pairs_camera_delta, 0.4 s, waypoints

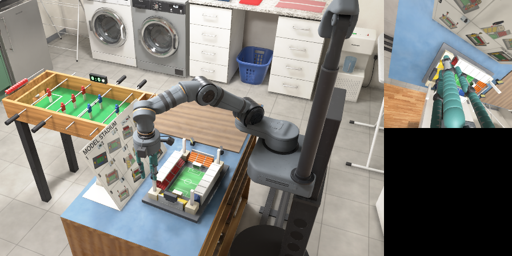R -167 182 1462, 0 80 60, -75 -40 53, 40. Base. Camera 1173, 1 -80 -60

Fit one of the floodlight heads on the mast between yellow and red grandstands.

position x=+0 y=+4 z=+3 rotation rx=+0.0 ry=-0.1 rz=+0.0 grip=-10 | base forward=+0 left=+0 turn_left=+0.0
